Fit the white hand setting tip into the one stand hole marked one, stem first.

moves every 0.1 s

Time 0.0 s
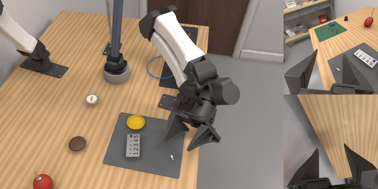C548 R369650372500600500593500464075 L523649343449537423432538563075

L500500500500500500495
L500500500499502495500
L500501501499505488496
L500502501498508483500
L499504501498510481495
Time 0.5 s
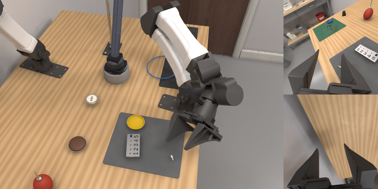C548 R369650372500600500593500464075 L523650343450544425443549566061

L499505502498510480500
L499506502498510479496
L499507503498510479500
L499508503498510479495
L498508503499510479500
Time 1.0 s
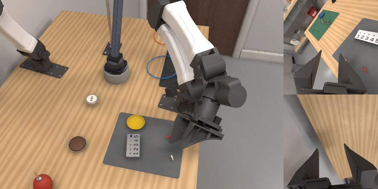C548 R369650372500600500593500464075 L523652343456556430473566570052

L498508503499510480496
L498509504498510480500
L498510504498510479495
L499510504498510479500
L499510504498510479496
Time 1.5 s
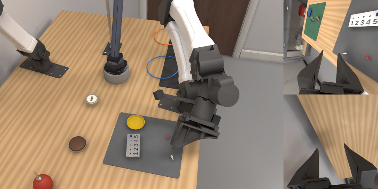C548 R369650372500600500593500464075 L522656344465567434507572569039

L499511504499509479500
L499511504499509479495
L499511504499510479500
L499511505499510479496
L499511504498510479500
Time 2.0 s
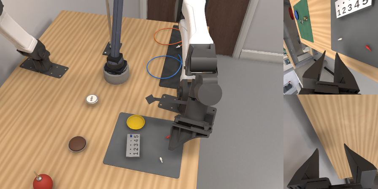C548 R369650372500600500593500464075 L521661346479574436540566563030

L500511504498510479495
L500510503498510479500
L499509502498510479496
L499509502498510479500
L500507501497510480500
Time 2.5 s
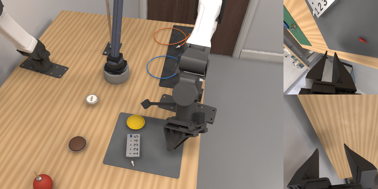C548 R369650372500600500593500464075 L521666347495576436569549553021

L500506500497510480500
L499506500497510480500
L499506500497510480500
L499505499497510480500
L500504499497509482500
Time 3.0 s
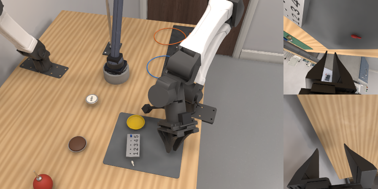C548 R369650372500600500593500464075 L521669348509573432589525539021

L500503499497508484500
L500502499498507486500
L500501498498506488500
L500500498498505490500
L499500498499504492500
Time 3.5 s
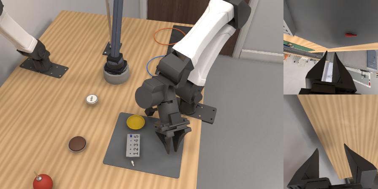C548 R369650372500600500593500464075 L521671348517569429595507529021

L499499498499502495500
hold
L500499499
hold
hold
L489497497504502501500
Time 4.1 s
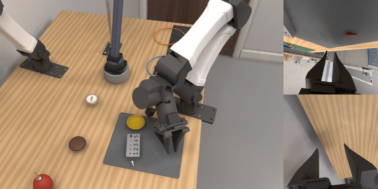C548 R369650372500600500593500464075 L521671348518568429596504528021

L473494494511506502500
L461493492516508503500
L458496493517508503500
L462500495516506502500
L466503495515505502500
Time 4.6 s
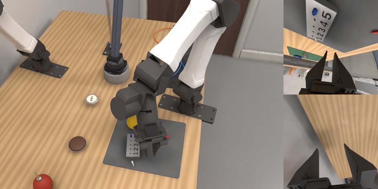C548 R369650372500600500593500464075 L503669344507583445598504519021

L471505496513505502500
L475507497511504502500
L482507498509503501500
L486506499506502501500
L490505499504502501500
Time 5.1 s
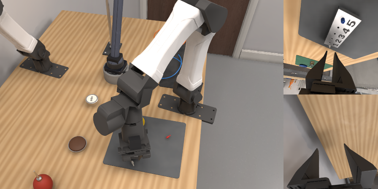C548 R369650372500600500593500464075 L493671342502591458599504515021

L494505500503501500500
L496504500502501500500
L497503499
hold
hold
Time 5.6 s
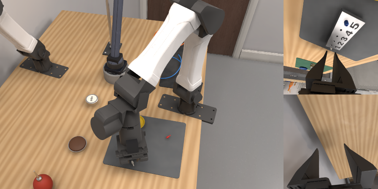C548 R369650372500600500593500464075 L492673342503591460599503514021

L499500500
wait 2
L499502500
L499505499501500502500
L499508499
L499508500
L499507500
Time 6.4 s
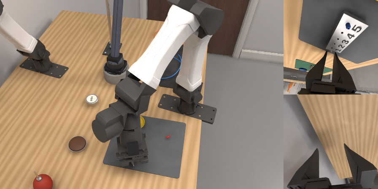C548 R369650372500600500593500464075 L492675342501592460599505515021

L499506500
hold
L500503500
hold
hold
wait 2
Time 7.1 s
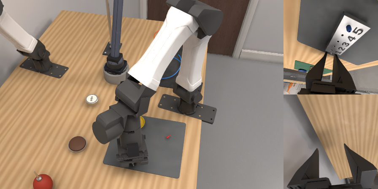C548 R369650372500600500593500464075 L492677342501592460599505515021

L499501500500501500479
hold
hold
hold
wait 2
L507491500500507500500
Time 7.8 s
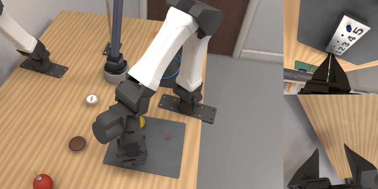C548 R369650372500600500593500464075 L492677342501592460599505514005

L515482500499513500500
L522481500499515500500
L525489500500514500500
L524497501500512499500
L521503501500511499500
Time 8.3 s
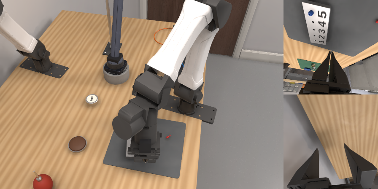C548 R369650372500600500593500464075 L502671342493591460600504493005

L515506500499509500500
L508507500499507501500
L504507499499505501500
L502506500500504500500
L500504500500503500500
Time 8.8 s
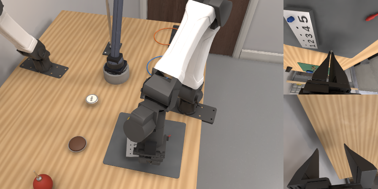C548 R369650372500600500593500464075 L506674342490591460599504483005

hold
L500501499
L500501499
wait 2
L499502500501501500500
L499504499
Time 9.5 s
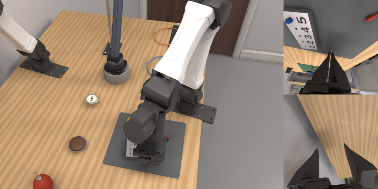C548 R369650372500600500593500464075 L506675342489592461598504483005

L499504499501501500500
L500504499
L500503500
L500503500500500501516
hold
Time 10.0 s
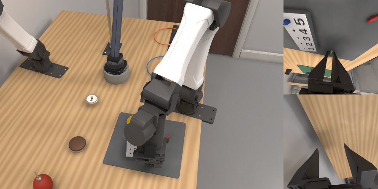C548 R369650372500600500593500464075 L506677342489592462598505483021

hold
hold
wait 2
L499497500493500501500
L499493501485501502500
L500493501481500503500
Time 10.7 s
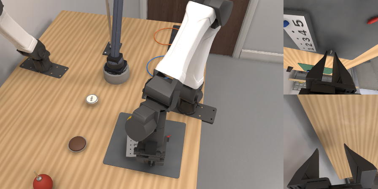C548 R369650372500600500593500464075 L506676342488590457598504482021

L500495501481500503500
L500497501483500503500
L500498501485500503500
L499499500487500503500
L499499499489500503500
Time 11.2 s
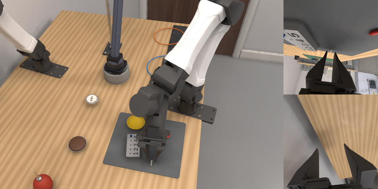C548 R369650372500600500593500464075 L506674343484573434598503480021

L499499499492500502500
L500499500494500501500
L500499500496500501500
hold
hold
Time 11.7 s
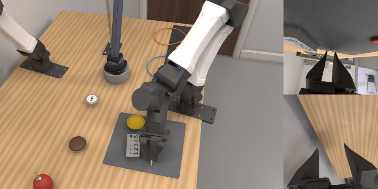C548 R369650372500600500593500464075 L506674344482567428598503479021

L499501499498500501500
L499502499
L499503499
L500502499
L500502499
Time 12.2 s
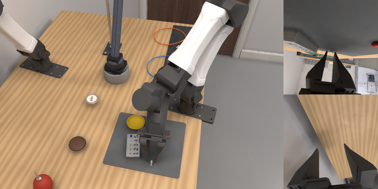C548 R369650372500600500593500464075 L506675344481566427598504479021

hold
hold
hold
L500500499500500499479
hold
